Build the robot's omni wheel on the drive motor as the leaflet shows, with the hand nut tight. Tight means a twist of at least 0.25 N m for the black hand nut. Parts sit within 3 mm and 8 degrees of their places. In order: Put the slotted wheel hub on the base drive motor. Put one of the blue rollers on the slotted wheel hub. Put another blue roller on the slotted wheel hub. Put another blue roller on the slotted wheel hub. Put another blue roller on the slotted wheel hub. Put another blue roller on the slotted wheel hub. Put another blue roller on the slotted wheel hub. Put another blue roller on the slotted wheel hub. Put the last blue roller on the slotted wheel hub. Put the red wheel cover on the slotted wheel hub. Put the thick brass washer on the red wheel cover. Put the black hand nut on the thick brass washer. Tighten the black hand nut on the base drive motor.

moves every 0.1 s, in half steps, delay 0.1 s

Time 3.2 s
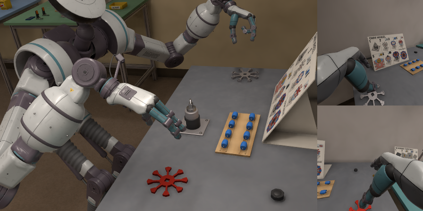C530 R481646465541591505563476427119t521486652i530630654m506630655e353672452 L577663648489585449416520551040t522484654i522401655m508445593e492702730

R452526475468496520500 L499538487526520485500
R448524474468496520500 L500540486525522487500
R444520472470496521500 L500542486526522488500e511480505
R441518470471496520500 L500544486526522488500
R441516470479496515500 L500546486527522487500
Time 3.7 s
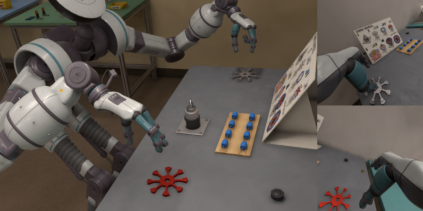C530 R466652457524595479571468437119t521486652i530630654m506630655e335660453 L577674645492596473431514571040t522484654i522401655m508445593e495696732

R444512472487498509500 L499548487527522487500
R462506481 L498550489526520488500
R483502494 L498554489524520489500
L501552491520516491500
L502548494513510494500
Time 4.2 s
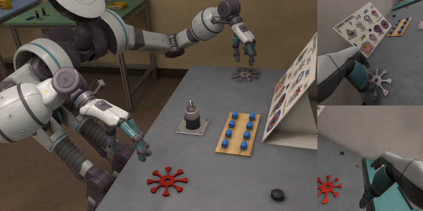C530 R458654453521594474573467440119t521486652i530630654m506630655e319644457 L577688643499600497446502584040t522484654i522401655m508445593e496692735

L499532497
R500500500 L498514499
hold
hold
hold
L501520503500502500500
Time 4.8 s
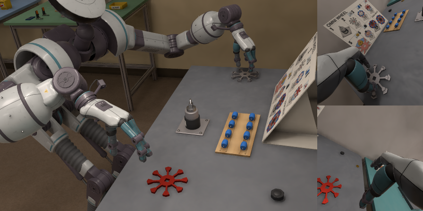C530 R458654453521594474573467440119t521486652i530630654m506630655e319644457 L577692643500600499448501585040t522484654i522401655m508445593e495693735

L500536507
L501538506
L501528503e489518498
L500520500
L500514500
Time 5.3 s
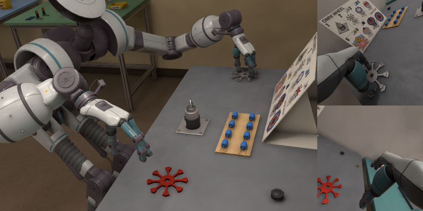C530 R458654453521594474573467440119t521486652i530630654m506630655e319644457 L577700644500600499448501586040t522484654i522401655m508445593e492697735

L500508500
L500506500
hold
hold
Lt500498500i500503500
Lt500496500i500505500
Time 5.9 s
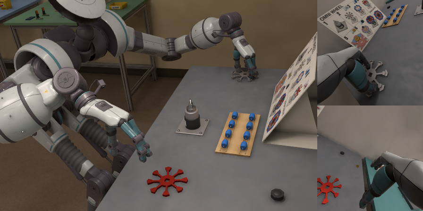C530 R458654453521594474573467440119t521486652i530630654m506630655e319644457 L577701644500600499448501586040t522483654i522401655m508445593e491697735

hold
Lt500496500i500505500
Lt500496500i500505500
Lt500496500i500505500
Lt500495500i500505500
Lt500495500i501506500
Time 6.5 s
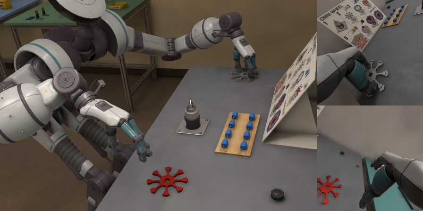C530 R458654453521594474573467440119t521486652i530630654m506630655e319644457 L577701644500600500448500586032t521479654i522409655m508445593e491697735

Lt500495500i500501500
Lt500497499i500503499
Lt500493499i500507499m500500498
Lt501489498i501512498m500501496
Lt501487498i502513498
L500498500t501486498m500500496
L500496500m500500496
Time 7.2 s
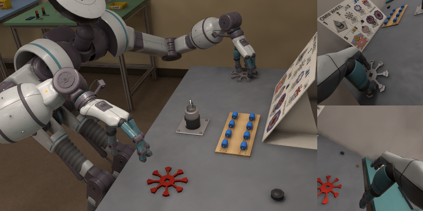C530 R458654453521594474573467440119t521486652i530630654m506630655e319644457 L577701644500600500448500586028t521477653i522412655m508446590e491697735

L501492498m500500496
L500492500m500500496
L500494500500502500500
Lm501500496
hold
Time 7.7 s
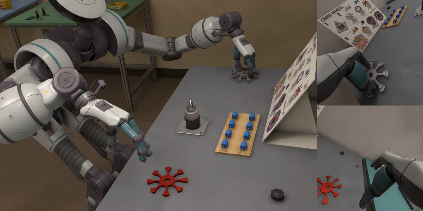C530 R458654453521594474573467440119t521486652i530630654m506630655e319644457 L577700644500600499449501586028t521477653i523412655m508446584e492697735

Lm500500496
Le499488509
Lm500499498e497464527
Le497446538
Le498438541
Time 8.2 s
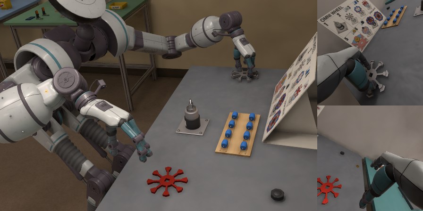C530 R458654453521594474573467440119t521486652i530630654m506630655e319644457 L577700644500600500449500586028t521477653i523412655m509445579e492690739

Le499436539
Le498434537
Le498434534
Le497434531
Le499430528
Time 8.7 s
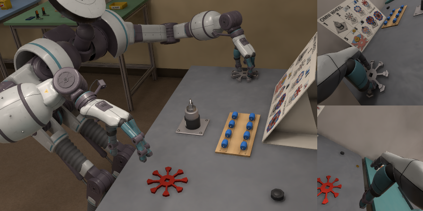C530 R458654453521594474573467440119t521486652i530630654m506630655e319644457 L577700644500600500449500586028t521477653i523412655m509445579e492672748

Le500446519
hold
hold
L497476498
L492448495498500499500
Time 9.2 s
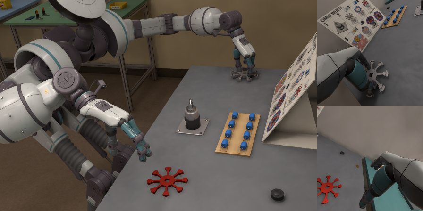C530 R458654453521594474573467440119t521486652i530630654m506630655e319644457 L577700644500600499449501586028t521477653i523412655m509445579e492665751

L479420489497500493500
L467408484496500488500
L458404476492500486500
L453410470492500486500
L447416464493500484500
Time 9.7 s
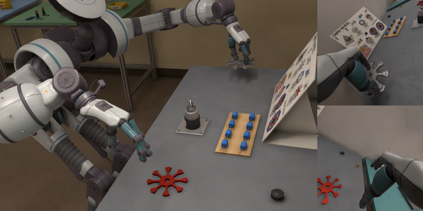C530 R458654453521594474573467440119t521486652i530630654m506630655e319644457 L570678639509599495449509586028t521477653i523412655m509445579e491658753

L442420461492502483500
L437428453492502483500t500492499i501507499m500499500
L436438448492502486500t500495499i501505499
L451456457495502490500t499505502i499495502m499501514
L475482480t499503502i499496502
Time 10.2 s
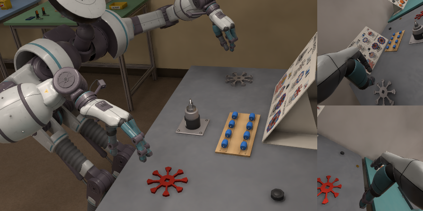C530 R458654453521594474573467440119t521486652i530630654m506630655e319645457 L554657626525596489453522585007t522462652i524425653m509445582e491651754

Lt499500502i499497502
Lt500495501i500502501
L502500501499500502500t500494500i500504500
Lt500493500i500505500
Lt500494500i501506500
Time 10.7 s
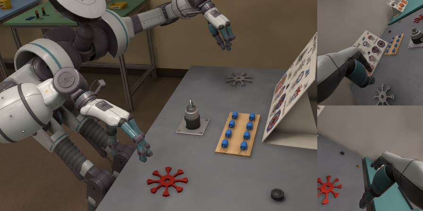C530 R458654453521594474573467440119t521486652i530630654m506630655e319644457 L553657626525596488453523585005t522461654i524424655m508446593e491652754

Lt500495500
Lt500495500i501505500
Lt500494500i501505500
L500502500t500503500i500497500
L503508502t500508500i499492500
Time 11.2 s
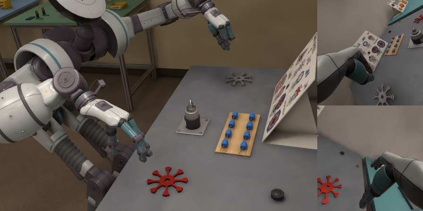C530 R458654453521594474573467440119t521486652i530630654m506630655e319644457 L553657626524596488453523585000t522452654i525432655m508446593e491652754

L507514504502500501500t500512500i498488500
L508518505502500504500t500512500i498488500
L510520506t500512500i498489500
L512524507502498504500t500511500i499489500
L516530508503498507500t500511499i499489499
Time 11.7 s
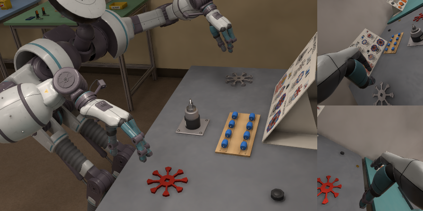C530 R458654453521594474573467440119t521486652i530630654m506630655e319644457 L555662627522597490452520585021t521470654i523414655m508446593e491655754

L518532509503498507500t500511499i499489499
L519534512505498508500t500510500i499491500
L519536512505500508500
L521534511505500508500
L520536510504498509500
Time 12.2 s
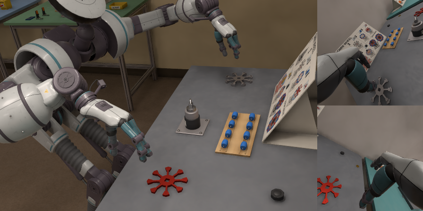C530 R458654453521594474573467440119t521486652i530630654m506630655e319644457 L560672630515599493450513586040t521483653i521401655m508446593e491653754

L521534511504498509500e502486501
L520536513505498510500e507516493
L520536513505498510500e511540486
L520538510504498509500
L519536507504498509500
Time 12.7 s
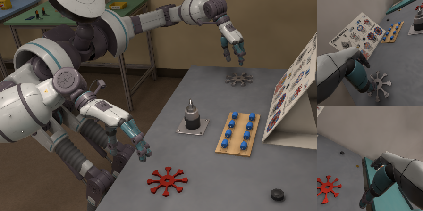C530 R458654453521594474573467440119t521486652i530630654m506630655e319644457 L565682634506600497448505585040t521484654i521401655m508446593e493657752

L515532507503500507500
L512530507502500504500
L508526505502500504500
L505524503
L503520502
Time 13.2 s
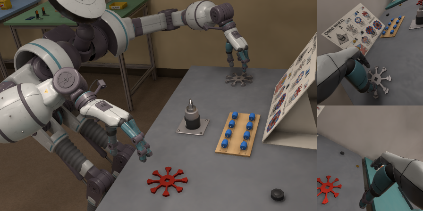C530 R458654453521594474573467440119t521486652i530630654m506630655e319644457 L568689635501600499447501585040t521484654i521401655m508446593e494660750

L502514501
L500506500
hold
hold
hold
hold
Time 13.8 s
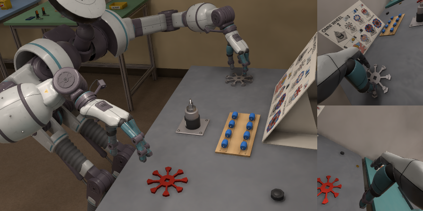C530 R458654453521594474573467440119t521486652i530630654m506630655e319644457 L568691635501600499447501585040t521484654i521401655m508446593e494661751

L500522500
L502542501500502500500
L502544501
L502532501
L500520500
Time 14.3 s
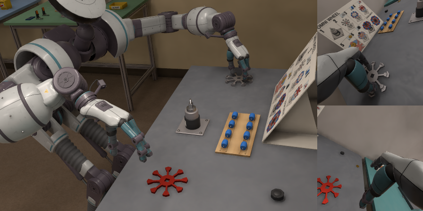C530 R458654453521594474573467440119t521486652i530630654m506630655e319644457 L568699635501600499448501585040t521484654i521401655m508446593e492663751

L499514497
L501508498
L500506500
hold
hold
hold
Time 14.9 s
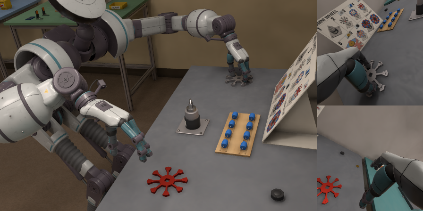C530 R458654453521594474573467440119t521486652i530630654m506630655e319644457 L568701635501600499448501585039t521483653i522402655m508446593e492664751

Lt500496500i500502500
Lt500493500i500505500
hold
Lt500495500i500505500
Lt500496500i500506500
Lt500496500i500506500
Lt501495500i501506500
